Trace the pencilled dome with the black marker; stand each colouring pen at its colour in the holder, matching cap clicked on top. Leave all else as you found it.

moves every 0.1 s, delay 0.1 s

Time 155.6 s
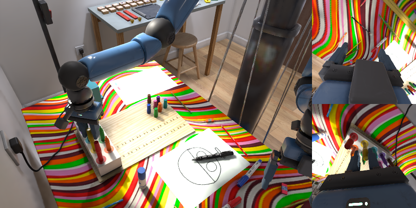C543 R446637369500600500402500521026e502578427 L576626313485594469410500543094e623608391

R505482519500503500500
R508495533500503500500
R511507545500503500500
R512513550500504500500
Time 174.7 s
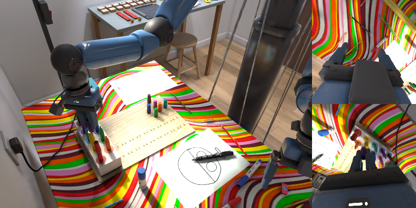C543 R448628371507600498402507521015e501577427 L576626313485594469410500543094e623608391

R501507501
R501511501
R501514501
hold
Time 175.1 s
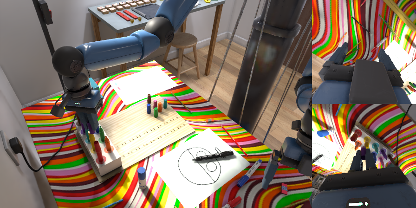C543 R448629370506600497402507521015e501578427 L576625314485594469410500543094e623608391

hold
hold
R501518502
R501521502
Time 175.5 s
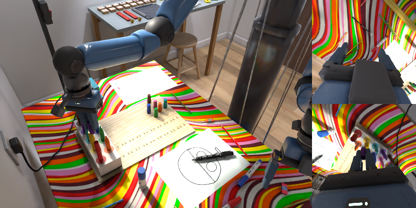C543 R448629370506600497402506521015e501578427 L576626314485594469410500543094e623608391

hold
hold
R501513501
R500505501
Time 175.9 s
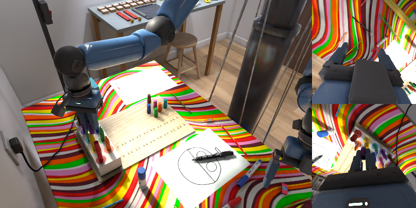C543 R448629370505600496402506521015e501578427 L577625314485594469410500543094e623608391

R500499500
R499495502
R495494509
R489496518500500501500
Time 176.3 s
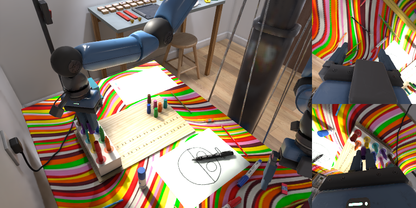C543 R447629371507600498402508521015e501578428 L575626313485594469410500543094e623608391

R481500528500500502500
R475503535
R474506536501500501500
R476507532
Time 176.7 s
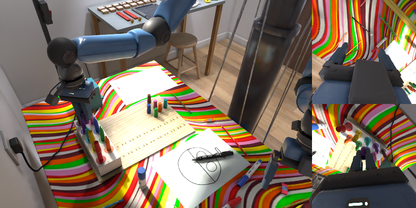C543 R440628382505600498402506521015e498580433 L576626313485594469410500543094e623608391

R484509522500500501500
R493510511
R498507504
hold
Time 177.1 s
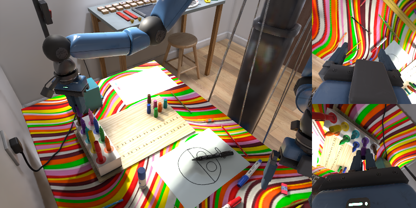C543 R433632392505600498402505521015e496581438 L576626314485594469410500543094e623608391

hold
hold
R500506499501500503500
R500511498502500504500
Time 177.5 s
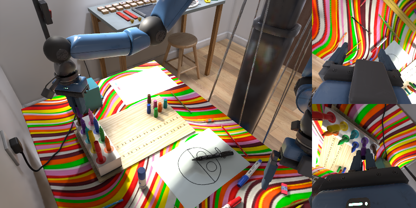C543 R433633392504600498402505521015e496581438 L576626313485594469410500543094e623608391

R501512498502500503500
R500510499501500501511
R500507500
R500503500
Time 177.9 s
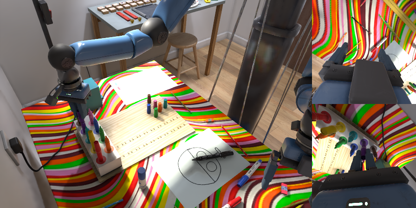C543 R433638391500600501402500521015e497582438 L576626313485594469410500543094e623608391

hold
hold
hold
hold
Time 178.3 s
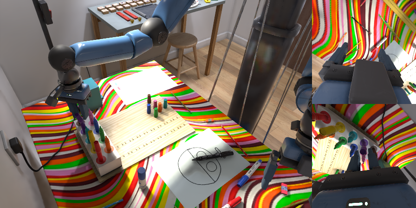C543 R433639391500600501402500521026e497582438 L576626313485594469410500543094e623608391

R500500500
hold
hold
hold
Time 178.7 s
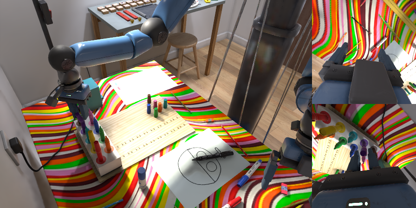C543 R433639391500600501402500521026e497582438 L576626313485594469410500543094e623608391

hold
R500491500
R500483501500500500497
R501479507499498501500
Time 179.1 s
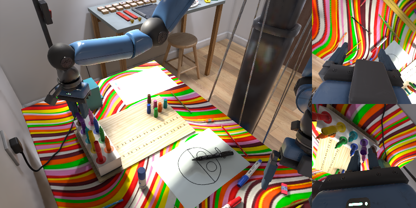C543 R432636391500600501402500521026e497582438 L576626313485594469410500543094e623608391

R505481516500496500500
R515494526500494500500
R524508533500493500500
R531516536500493499500
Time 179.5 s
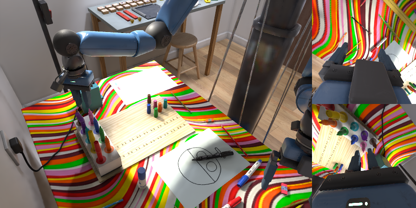C543 R437631400499600500401499514023e501587442 L576626313485594469410500543094e623608391

R535516535500493499500
R536517534500493500500
R536517535501494500500
R536517535501494500500
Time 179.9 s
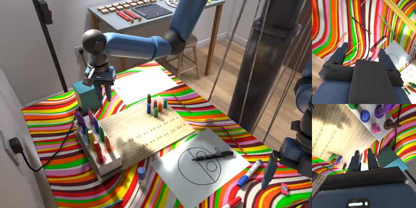C543 R452639415500600499400500503023e516600454 L576626313485594469410500543094e623608391

R536517534500493499500
R536516534500493499500
R535516534500493500500
R535517534500493500500
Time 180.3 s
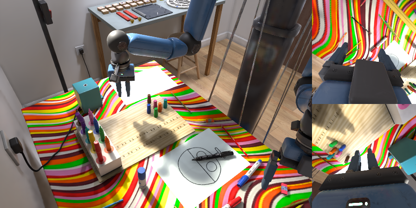C543 R468646430500600499400500493023e533608466 L576626313485594469410500543094e623608391

R536517534500494499500
R537516528501494500500
R536516522501494500500
R528514515500495500500
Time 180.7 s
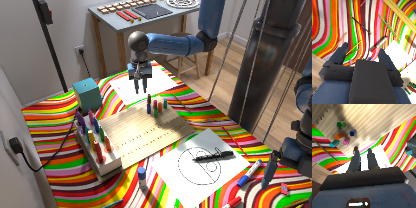C543 R482652442500600499401500484023e553610477 L576626313485594469410500543094e623608391

R518512509500496500500
R509507504
hold
hold
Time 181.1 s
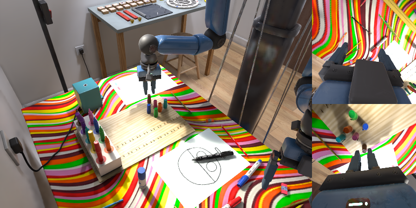C543 R491657447500600500402500479023e563609482 L576626313485594469410500543094e623608391

hold
R500501500
L501496500
Re500492500 L500492500e500492500
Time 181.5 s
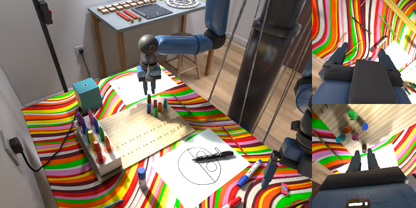C543 R491658447500600500402500479023e563609482 L576626313485594469410500543094e623608391

Re501486500 L500488500e500486501
Re501484500 L500486501e501485501
Re501487500 L500487501e500487500
R500499500e500490500 L500490500e500490500
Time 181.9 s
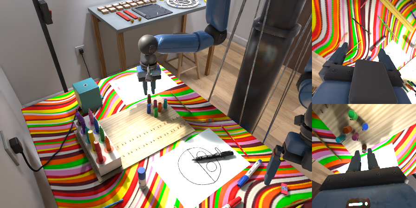C543 R491657447500600500402500479023e563604482 L576620314485594469410500543094e623603391

Re500494500 L500495500e500495500
hold
hold
R500509500
